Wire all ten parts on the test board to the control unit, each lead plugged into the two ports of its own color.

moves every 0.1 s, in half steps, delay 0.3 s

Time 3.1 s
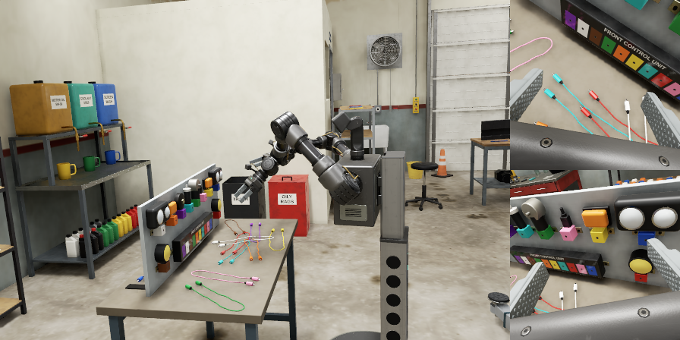C510 R489601869406524477476500597110e609580917 L471627773426565482476500597110e530540743

R501454497e500454500 L502456499e501456502
R502448499e500452500 L501450497e501452497
R500444500e502450499 L499442498e503448495
R500448500e500452500 L500448500e501452497
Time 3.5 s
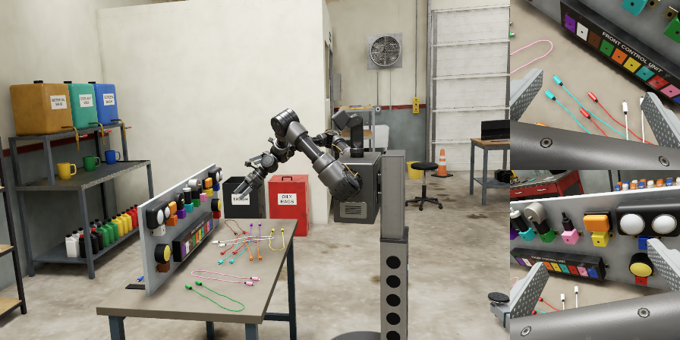C510 R489598869406524477476500597110e609577916 L471623773426565482476500597110e530536743

R500454500e500454500 L500454500e500454500
R500456500e500454500 L500456500e501456502
R500454500e500454500 L500454500e500454500
R500454500e500454500 L500454500e500454500
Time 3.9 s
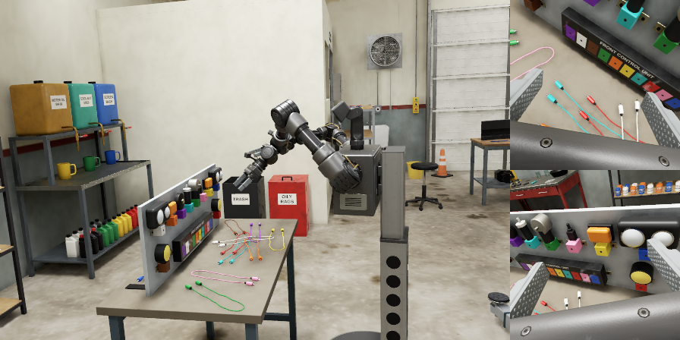C510 R489586869406524477476500597110e609567916 L471612773426565482476500597110e531527742

R501452497e500454500 L500452500e500454500
R502456499e500456500 L499456498e501456502
R500456500e500456500 L500458500e501456502
R500454500e500454500 L500454500e500454500
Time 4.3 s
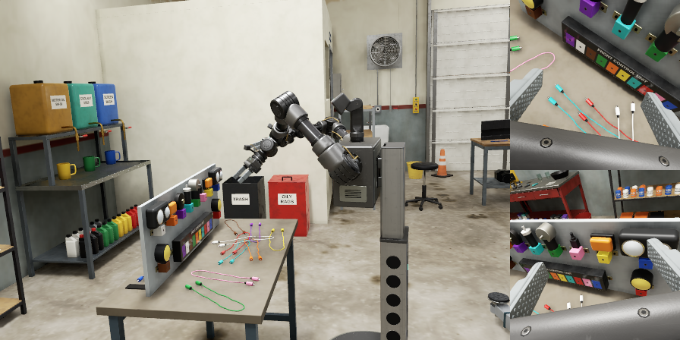C510 R489577869406524477476500597110e609558916 L471603773426565482476500597110e531518742

R500454500e498454501 L500454500e500454500
R499454498e500454500 L499454498e498454501
R500454500e500454500 L501454497e498454501
R499456498e500454500 L502456499e498456501
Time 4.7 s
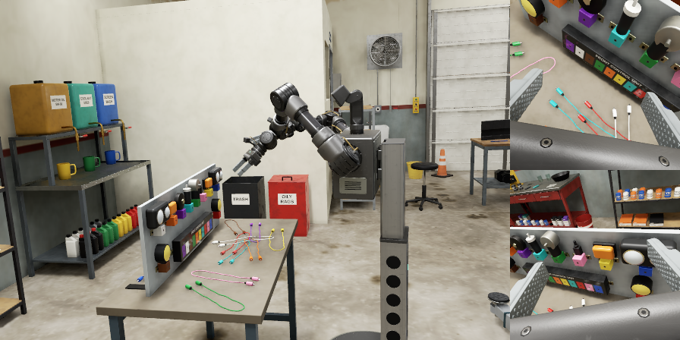C510 R489568869406524477476500597110e609549916 L471594773426565482476500597110e531509742

R500462500e500458500 L500462500e497458503
R500472500e498466501 L500472500e495466506
R500486500 L500486500
R500496500
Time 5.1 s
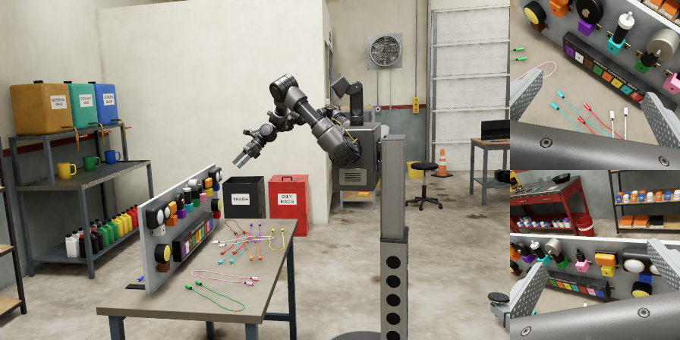C510 R489559869406524477476500597110e609540916 L471585773426565482476500597110e531499742

hold
hold
hold
hold
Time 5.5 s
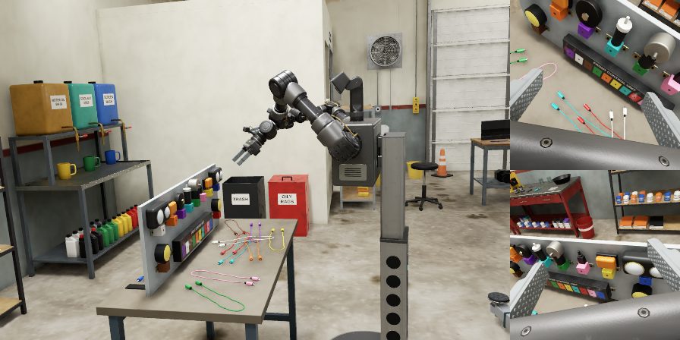C510 R489557869406524477476500597110e609535917 L471583773426565482476500597110e530495743

B500500503
B500500510
B500500520
R499500496 L499500496 B500500531
L498500494 B500500540
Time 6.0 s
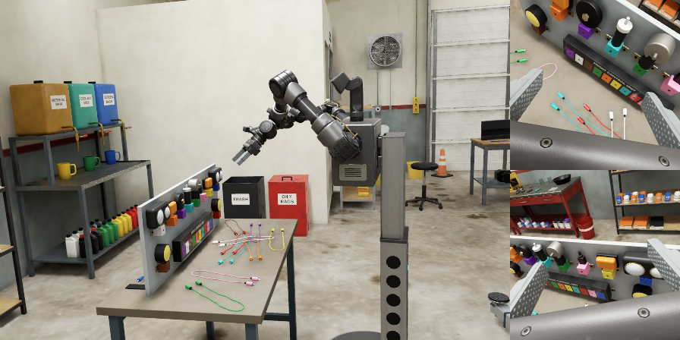C510 R489557869406524477476500597110e609535916 L471582772426565482476500597110e530495743

R496500493 B500500549
B500500556
L501500497 B500500564
B500500569
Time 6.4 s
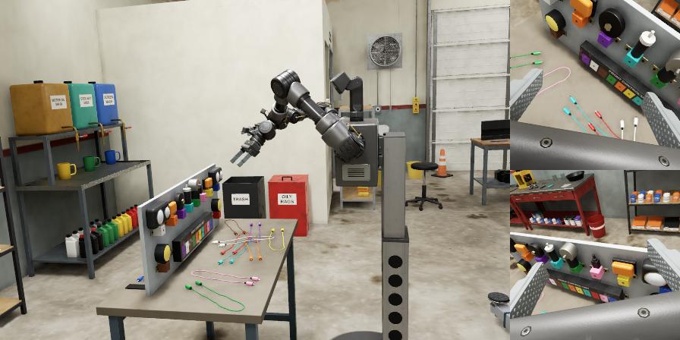C510 R479557855408524468467500594110e597535915 L471582758428565475467500594110e532495735

R501498497 L501498496 B500500575
B500500580
R501498496 B500500583
B500500585
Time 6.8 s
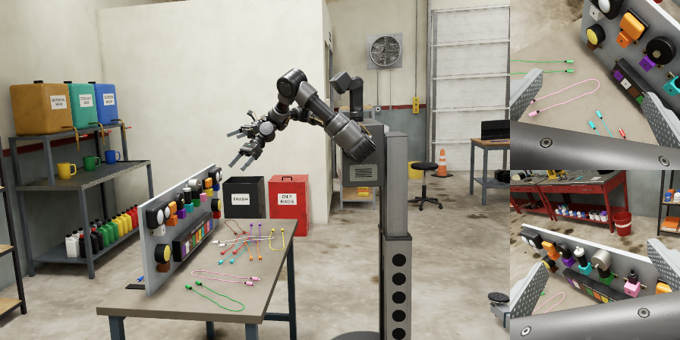C510 R464557826416524451450500587110e570535907 L474582729434565462450500587110e538495719

B500500586
R502498499 B500500586
B500500585
B500500583
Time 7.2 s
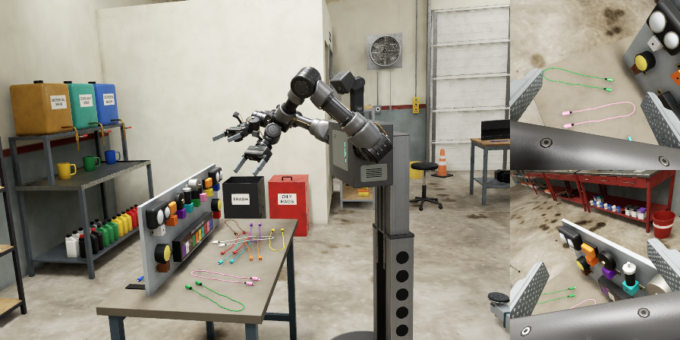C510 R453557786430524433431500572110e537535890 L486582694445565447431500572110e550495699

B500500578
B500500573
B500500567
B500500561
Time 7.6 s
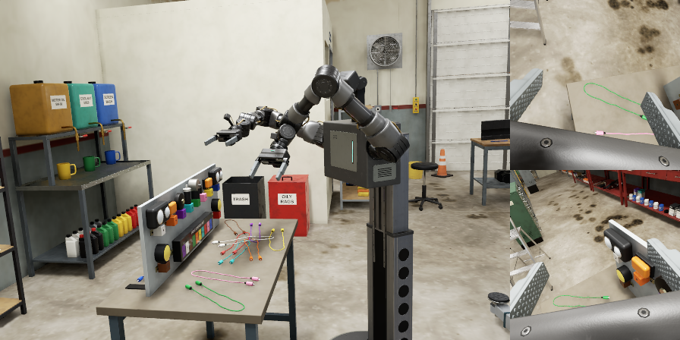C510 R452557744448524418416500554110e508535865 L506582662459565436416500553110e567495683

R501500504 B500500554
L499500503 B500500546
R499500504 B500500537
B500500528
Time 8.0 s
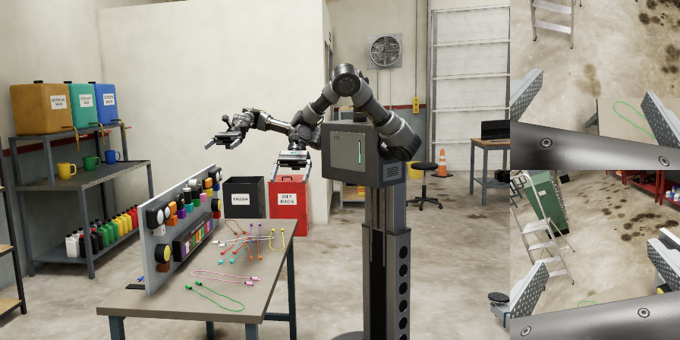C510 R458557714463524410408500539110e490535840 L525582643471565430408500538110e584495673

L499498503 B500500518
R497498505 L497498505
B506500501
B517500499
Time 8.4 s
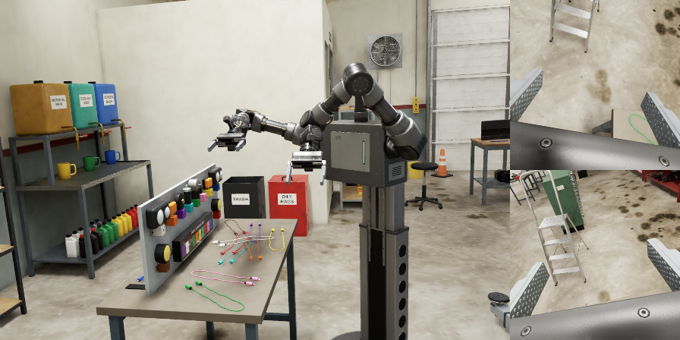C510 R464557695473524407404500527110e482535825 L539582632479565427404500527110e594495669

R497502499 B531500499
R493508490502500499500 B543500498
B554500498
B561500498
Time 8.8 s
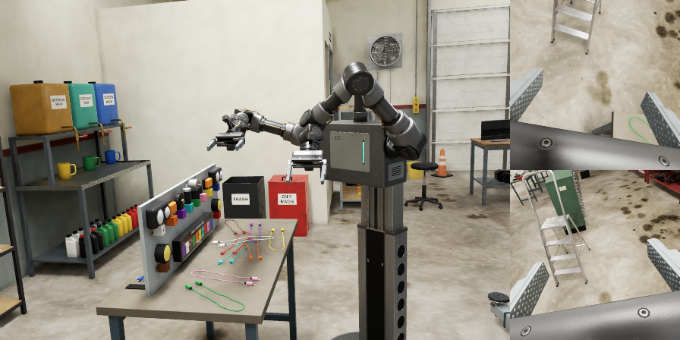C510 R462556693474523406404500527110e479535821 L538581631479564426404500527110e593495667

B566500498
B565500498
B563500498
B559500498
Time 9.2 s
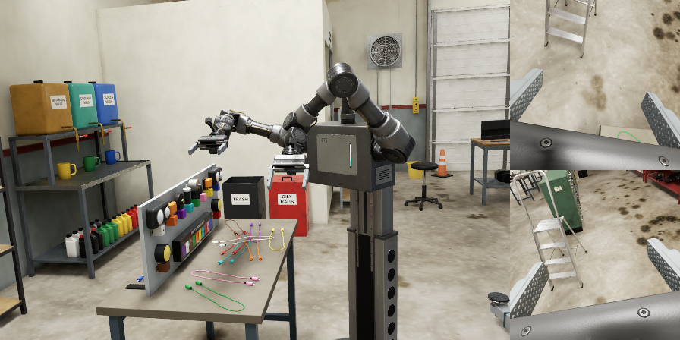C510 R444557678474524407404500527110e464535808 L519582615479565427404500527110e577495654

B551500498
B541500498
B528500499
B515500499
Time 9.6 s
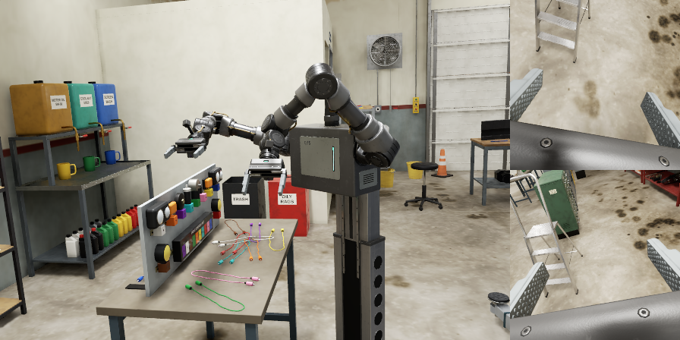C510 R426557664473524407404500528110e445535792 L501582601479565427404500527110e556495637

B504500497
B499500489
B499500477
R499498503 B500500464
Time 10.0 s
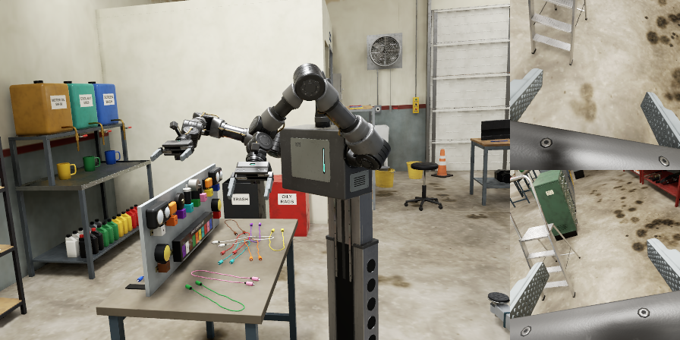C510 R415558655473525407404500528110e435535784 L490583592479565427404500528110e546495629

R492502502 L492502500 B500500454
R490504503 B500500444
R498500507 L497500505 B500500436
B500500430
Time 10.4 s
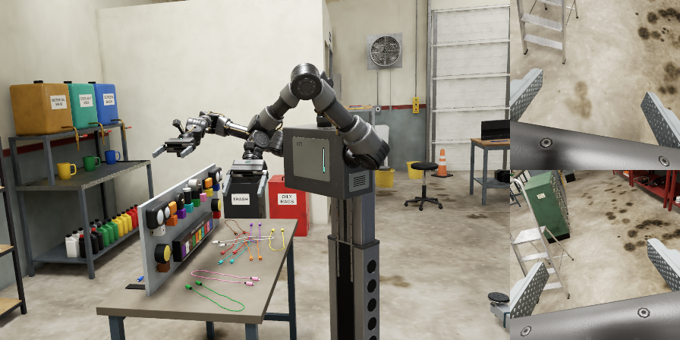C510 R413556669466524409406500535110e439535793 L482582600473565429406500535110e541495631

B500500424
B500500420
L497500499500502500500 B500500416
L498500501 B500500417
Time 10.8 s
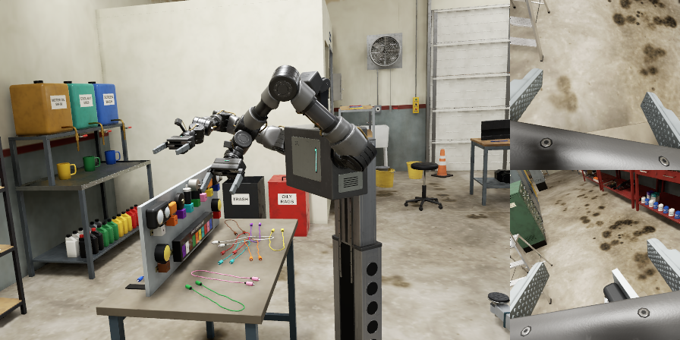C510 R405557701450524417414500552110e454536816 L461582620461565435414500552110e526495639

B500500417
B500500420
B500500424
B500500429
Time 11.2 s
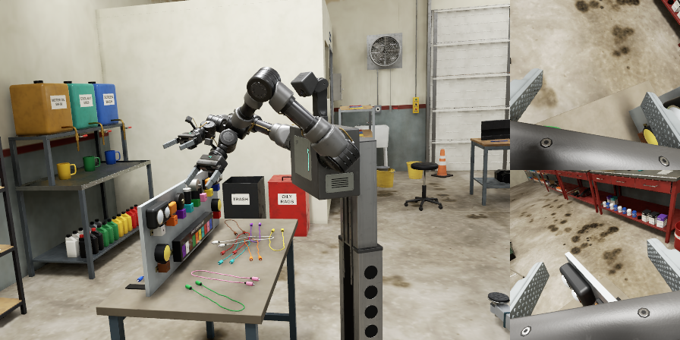C510 R404557737434524429427500568110e480535843 L442582647448565445427500569110e508495654

B500500437
B500500446
B500500455
R501500496 L501500496 B500500465
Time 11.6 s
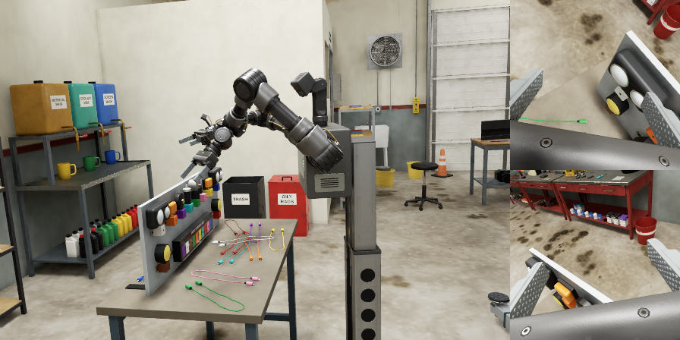C510 R414557779419524447446500584110e509536861 L429582682436565459446500584110e495495671

R500500494 L501500496 B500500477
R498500494 L500500494 B500500489
R496500493 L498500494500498500500
L498502494
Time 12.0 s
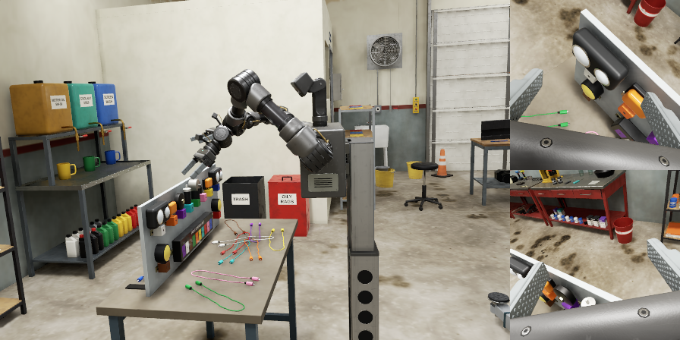C510 R422557798413524457456500590110e529536869 L425582700431565467457500590110e489495682

hold
R501498502
hold
hold
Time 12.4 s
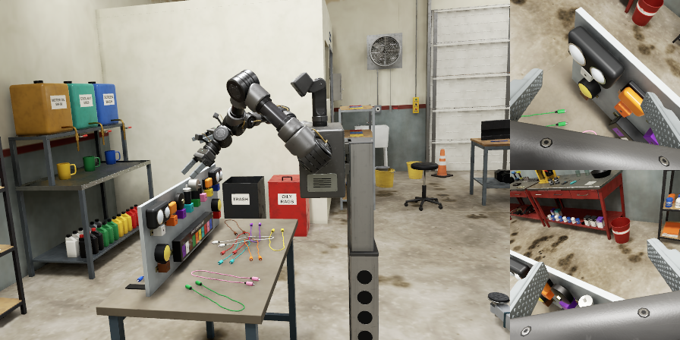C510 R423557799412524458457500590110e531535870 L425582701431565467457500590110e488495684

hold
hold
R528512510501504489460
R560528523500508475460
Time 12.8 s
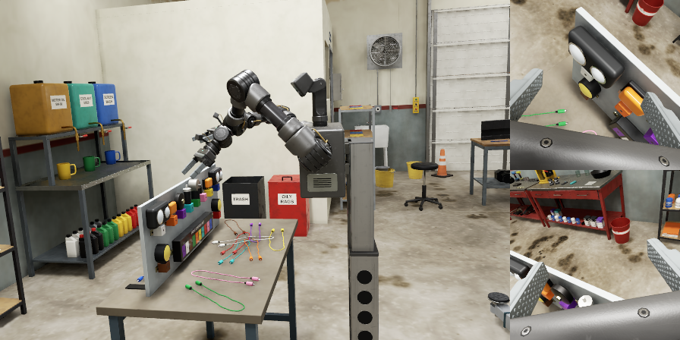C510 R423557799412524458457500590110e531535870 L425582701431564467457500590110e488495684

R586546548502518453460
R583556570504528438460
R528552588506540427460e488420462
R460542594509548422469e426402418
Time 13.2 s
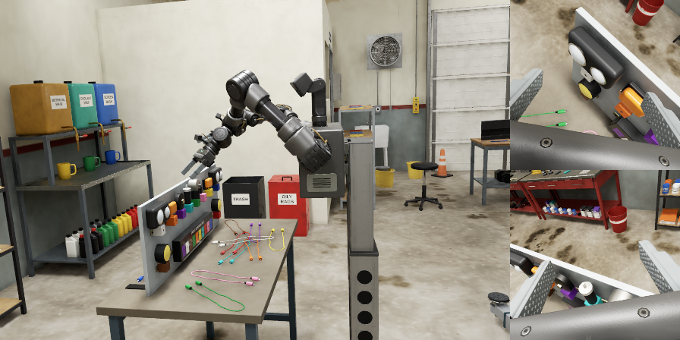C510 R430560802414534462461504592086e535534871 L424583701431565467457500590110e488495684

R416524585513550429500e384400384
R405516572514548439500e369424365
R416508558515542453500
R432502549513534467500
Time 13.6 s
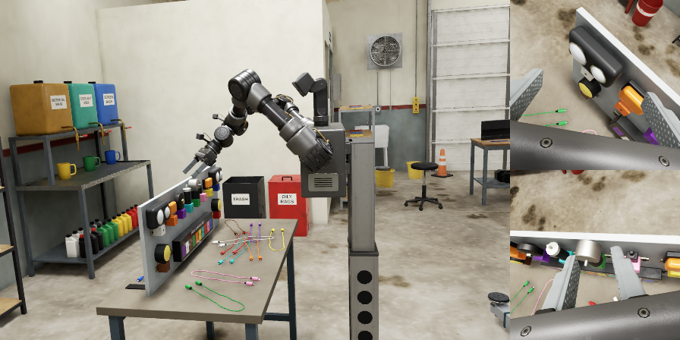C510 R435569817429568481486513598036e534522865 L426582702431564467457500590110e488495684

R451498537510522480500
R464498526507514489500
R480500515
R489500506
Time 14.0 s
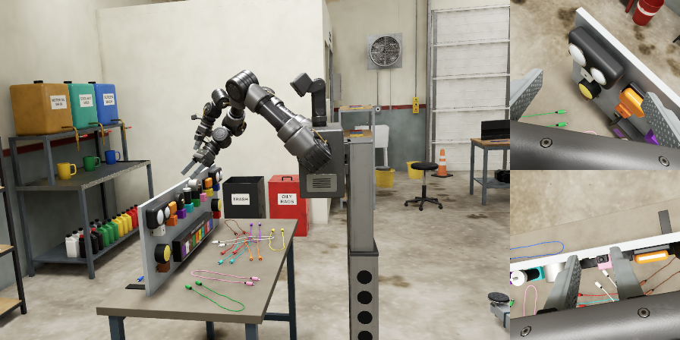C510 R416571831456590506519503598033e511511841 L424583701431565467457500590110e488495684

hold
hold
hold
R527514487501496497500
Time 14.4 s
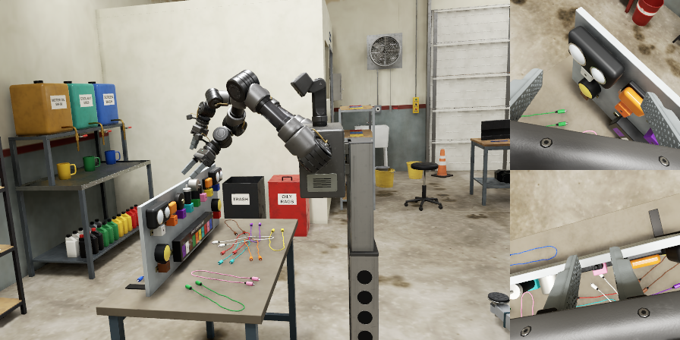C510 R413571833459591509523501597033e503512832 L425582701431565467457500590110e488495684

R554532472503490495500
R585550458503482495500
R605558452502476493500
R617564446501470491500e554508565
